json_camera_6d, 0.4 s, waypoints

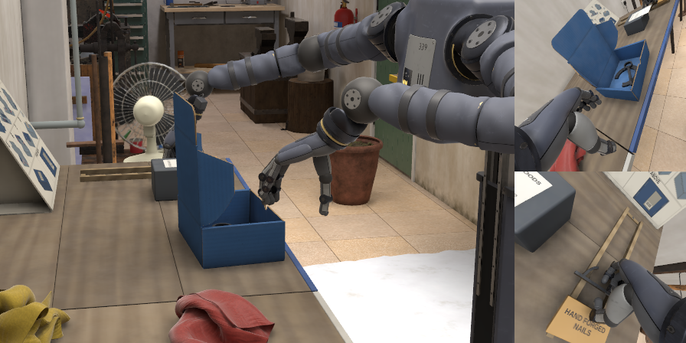R -181 -8 2252, 32 90 29, -93 36 -9, 18, tips 17 24 106, 17 70 107, 7 43 74, -10 40 66, -22 39 59. L 70 51 1456, -7 96 28, 87 20 -45, 79, tips 15 0 124, 21 -94 125, 4 -94 126, -13 -95 122, -27 -94 107. Base. Camera 1372, 0 -97 -24
{"right": {"position": [-0.181, -0.008, 2.252], "rotation": [0.184, 0.240, -0.953, -0.930, 0.357, -0.089], "gripper": 0.018, "thumb": [0.017, 0.024, 0.106], "index": [0.017, 0.070, 0.107], "middle": [0.007, 0.043, 0.074], "ring": [-0.010, 0.040, 0.066], "little": [-0.022, 0.039, 0.059]}, "left": {"position": [0.070, 0.051, 1.456], "rotation": [0.489, -0.213, 0.846, 0.869, 0.200, -0.452], "gripper": 0.079, "thumb": [0.015, 0.000, 0.124], "index": [0.021, -0.094, 0.125], "middle": [0.004, -0.094, 0.126], "ring": [-0.013, -0.095, 0.122], "little": [-0.027, -0.094, 0.107]}, "base": [0.000, 0.000, 0.000]}

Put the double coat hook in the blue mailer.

{"right": {"position": [-0.181, -0.006, 2.252], "rotation": [0.185, 0.240, -0.953, -0.929, 0.358, -0.090], "gripper": 0.011, "thumb": [0.018, 0.028, 0.106], "index": [0.017, 0.066, 0.107], "middle": [0.007, 0.043, 0.074], "ring": [-0.010, 0.040, 0.066], "little": [-0.021, 0.039, 0.059]}, "left": {"position": [0.070, 0.051, 1.456], "rotation": [0.489, -0.213, 0.846, 0.869, 0.200, -0.452], "gripper": 0.079, "thumb": [0.015, 0.000, 0.124], "index": [0.021, -0.094, 0.125], "middle": [0.004, -0.094, 0.125], "ring": [-0.013, -0.095, 0.122], "little": [-0.027, -0.096, 0.107]}, "base": [0.000, 0.000, 0.000]}
